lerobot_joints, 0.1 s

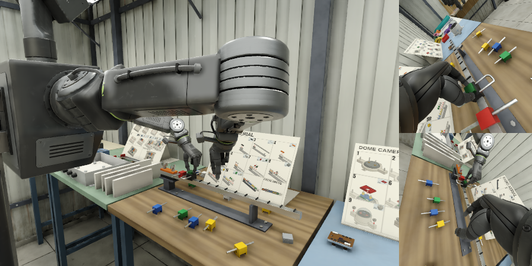R joints 127 80 -141 127 -89 38 172, 415 -251 211, -1 0 -100, 64 77 0, 20, tips 13 17 104, 13 62 106, 5 36 62, -8 34 55, -18 33 50. L joints 81 19 -101 67 119 -47 -56, 560 -13 128, 0 -1 -100, -1 100 -1, 10, tips 13 -22 104, 13 -51 105, 6 -37 53, -8 -35 47, -18 -36 43. Torso joints 832. Base. Camera -132 -663 454, 74 65 -17, 66 -75 -1
{"right_j1.pos": 127.3, "right_j2.pos": 80.0, "right_j3.pos": -141.4, "right_j4.pos": 127.1, "right_j5.pos": -88.6, "right_j6.pos": 38.2, "right_j7.pos": 171.6, "right_grip.pos": 24, "right_thumb_x.pos": 13.0, "right_thumb_y.pos": 16.8, "right_thumb_z.pos": 104.3, "right_index_x.pos": 13.1, "right_index_y.pos": 61.6, "right_index_z.pos": 105.6, "right_middle_x.pos": 5.2, "right_middle_y.pos": 36.5, "right_middle_z.pos": 62.4, "right_ring_x.pos": -8.4, "right_ring_y.pos": 33.9, "right_ring_z.pos": 55.2, "right_little_x.pos": -18.3, "right_little_y.pos": 33.2, "right_little_z.pos": 49.9, "left_j1.pos": 80.9, "left_j2.pos": 18.6, "left_j3.pos": -101.4, "left_j4.pos": 67.3, "left_j5.pos": 118.8, "left_j6.pos": -47.2, "left_j7.pos": -55.9, "left_grip.pos": 12, "left_thumb_x.pos": 13.2, "left_thumb_y.pos": -22.1, "left_thumb_z.pos": 104.0, "left_index_x.pos": 13.0, "left_index_y.pos": -51.0, "left_index_z.pos": 105.4, "left_middle_x.pos": 5.9, "left_middle_y.pos": -37.4, "left_middle_z.pos": 53.2, "left_ring_x.pos": -8.0, "left_ring_y.pos": -35.2, "left_ring_z.pos": 47.0, "left_little_x.pos": -18.4, "left_little_y.pos": -35.6, "left_little_z.pos": 42.8, "t1.pos": 832.5, "forward.pos": 0.0, "left.pos": 0.0, "turn_left.pos": 0.0}

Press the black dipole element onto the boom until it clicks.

{"right_j1.pos": 127.3, "right_j2.pos": 80.0, "right_j3.pos": -141.4, "right_j4.pos": 127.1, "right_j5.pos": -88.6, "right_j6.pos": 38.2, "right_j7.pos": 171.7, "right_grip.pos": 24, "right_thumb_x.pos": 12.5, "right_thumb_y.pos": 17.6, "right_thumb_z.pos": 104.1, "right_index_x.pos": 13.1, "right_index_y.pos": 61.4, "right_index_z.pos": 105.6, "right_middle_x.pos": 5.0, "right_middle_y.pos": 36.5, "right_middle_z.pos": 61.9, "right_ring_x.pos": -8.4, "right_ring_y.pos": 33.9, "right_ring_z.pos": 55.2, "right_little_x.pos": -17.9, "right_little_y.pos": 33.3, "right_little_z.pos": 49.3, "left_j1.pos": 80.5, "left_j2.pos": 18.6, "left_j3.pos": -101.4, "left_j4.pos": 67.1, "left_j5.pos": 118.7, "left_j6.pos": -47.0, "left_j7.pos": -56.1, "left_grip.pos": 0, "left_thumb_x.pos": 15.2, "left_thumb_y.pos": -41.1, "left_thumb_z.pos": 98.0, "left_index_x.pos": 16.0, "left_index_y.pos": -33.0, "left_index_z.pos": 98.3, "left_middle_x.pos": 5.9, "left_middle_y.pos": -37.4, "left_middle_z.pos": 53.1, "left_ring_x.pos": -8.1, "left_ring_y.pos": -35.3, "left_ring_z.pos": 46.8, "left_little_x.pos": -18.2, "left_little_y.pos": -35.6, "left_little_z.pos": 42.8, "t1.pos": 832.5, "forward.pos": 0.0, "left.pos": 0.1, "turn_left.pos": 0.0}
